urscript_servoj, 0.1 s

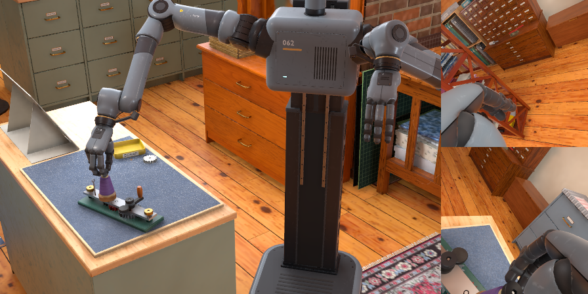R joints -54 99 14 102 85 -14 15, 439 -593 155, 0 1 -100, 99 -10 0, 19, tips 17 29 123, 25 64 124, 6 65 125, -14 42 56. L joints 44 64 -19 127 60 -98 53, 566 221 444, 0 1 -100, -100 1 0, 96, tips 17 13 122, 29 -106 123, 6 -107 125, -18 -107 121. Torso joints 719. Base. Camera 1977 252 1094, -85 -26 -45, -27 96 -3
servoj([-0.9340, 1.7245, 0.2492, 1.7853, 1.4757, -0.2386, 0.2676]) # right
rq_move(205) # right
set_thumb([0.017, 0.029, 0.123]) # right
set_index([0.025, 0.064, 0.124]) # right
set_middle([0.006, 0.065, 0.125]) # right
set_ring([-0.014, 0.042, 0.056]) # right
servoj([0.7755, 1.1255, -0.3233, 2.2211, 1.0399, -1.7167, 0.9170]) # left
rq_move(0) # left
set_thumb([0.017, 0.013, 0.122]) # left
set_index([0.029, -0.106, 0.123]) # left
set_middle([0.006, -0.107, 0.125]) # left
set_ring([-0.018, -0.107, 0.121]) # left
set_torso([0.719])
set_base([0.000, 0.000, 0.0000])

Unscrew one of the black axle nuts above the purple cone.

servoj([-0.8329, 1.7222, 0.2152, 1.7384, 1.8250, -0.3095, -0.1482]) # right
rq_move(244) # right
set_thumb([0.016, 0.039, 0.120]) # right
set_index([0.025, 0.060, 0.123]) # right
set_middle([0.006, 0.058, 0.122]) # right
set_ring([-0.014, 0.043, 0.056]) # right
servoj([0.7814, 1.1233, -0.3276, 2.2158, 1.0400, -1.7176, 0.9158]) # left
set_torso([0.718])
